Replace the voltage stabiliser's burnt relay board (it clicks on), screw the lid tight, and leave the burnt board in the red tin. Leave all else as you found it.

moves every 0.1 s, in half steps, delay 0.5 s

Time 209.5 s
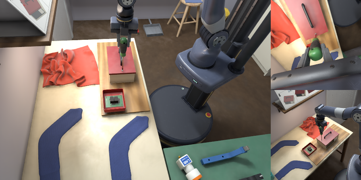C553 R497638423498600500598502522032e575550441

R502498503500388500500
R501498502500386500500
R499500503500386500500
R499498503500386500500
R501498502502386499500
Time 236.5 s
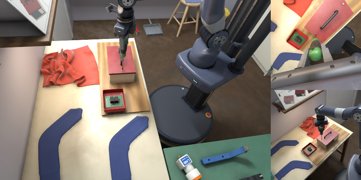C553 R498639423499600500517500599032e575550441

R500498500500386500500
R499498503500388500500
R499498503500388500500
R500500500500386500500
R500500500500388500500
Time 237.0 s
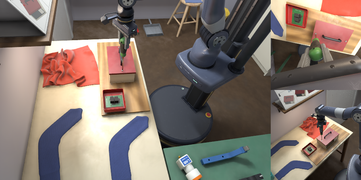C553 R497639424499600500421499561032e575550441

R500498500500388500500
R500498500500386500500
R499500498501386502500
R499502498500388500500
R500502500500394500500
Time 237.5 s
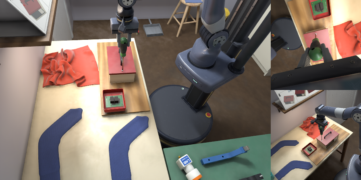C553 R497639424498600500409498459032e575550441

R500500500500436500500
R503498501500478500500
R501500502500496500500
hold
R500498500
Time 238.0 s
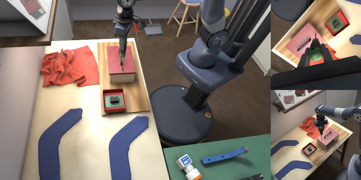C553 R497640423498600499491499400032e574550441

R502498499
R503502501
R501506502500508500500
R501508502500546500500
R501506502498586501500
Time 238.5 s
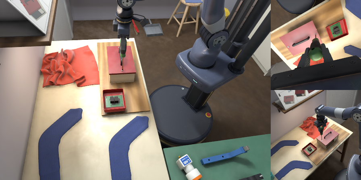C553 R497640423498600499501499400032e574551441

R504508502497604499500
R503506501497610499500
R503506501499608498500
R503506501499610498500
R503506501498610501500
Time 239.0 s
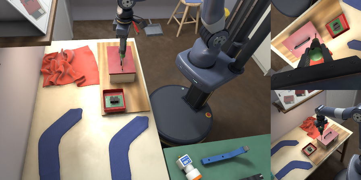C553 R497641423497600500468499405032e574550441

R504506500498610501500
R503506501497608499500
R503506501497610499500
R503506501498612501500
R503506498498608501500
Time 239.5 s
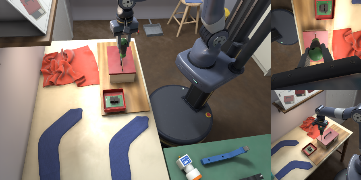C553 R497641424497600501402497480032e575550441

R502506499498610501500
R502506499497610499500
R502506499497608499500
R502506499498610501500
R502506499500610500500
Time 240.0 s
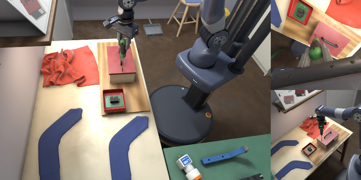C553 R497641424498600501432498573032e575550441

R500506500499610498500
R500506500497610499500
R500506500498608501500
R500506500500610500500
R500506500500606500500
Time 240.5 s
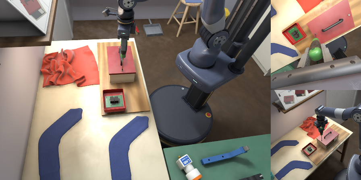C553 R498641423498600500529500596032e575550441

R501506502500582500500
R501506502500554500500
R501506502499542498500
R501506502499540498500
R500498500500500500500
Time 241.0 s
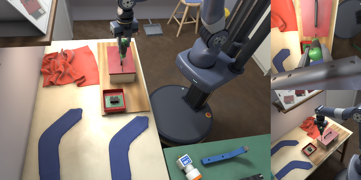C553 R497641423498600500596502527032e574551441

hold
hold
R501500502
hold
hold
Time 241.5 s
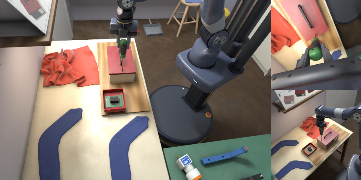C553 R497640423498600500600502498032e574551441

R501498502500498500500
R501498502500494500500
R501498502500494500500
R500494500
R500488500
R503482501
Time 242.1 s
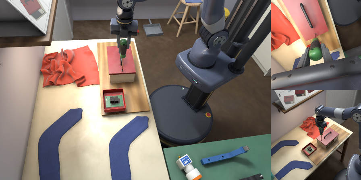C553 R497641423498600500600502501032e574551441

R503482501
hold
hold
R501498502498500501500
R501484509492504502500
